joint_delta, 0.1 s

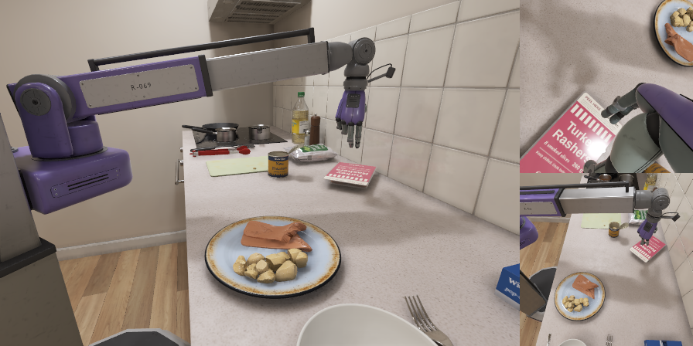R joints 51 98 286 -1 -99 125, 556 -601 171, 58 5 -81, -81 -5 -58, 60, tips 15 10 122, 23 85 123, 6 86 123, -9 32 78, -18 32 70. Torso joints 702. Camera -294 -743 324, 82 47 -32, 49 -87 -1

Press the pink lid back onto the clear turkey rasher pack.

R500501501499498499501t500501500i500500500m500500500r500500500l500500500
